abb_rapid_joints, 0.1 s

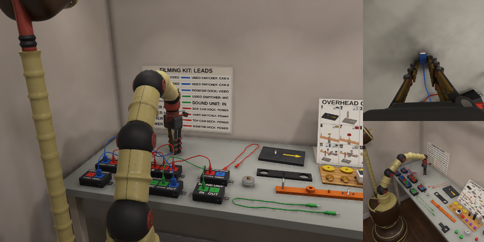R joints -15 35 12 68 0 65 -141, 722 193 841, 0 0 -100, -39 -92 0, 29. Torso joints 21. Base. Camera -564 -446 1489, 86 40 -33, 41 -91 -4
MoveAbsJ [-15.4,34.6,12.5,67.8,0.2,64.6,-141.5], vmax, fine, tool0;
g_MoveTo 28.9;
Set_torso [21.1];
Set_base [0.0,0.0,0.0];

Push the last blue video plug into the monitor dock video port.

MoveAbsJ [-15.5,34.6,12.6,67.9,0.1,64.2,-141.4], vmax, fine, tool0;
g_MoveTo 12.8;
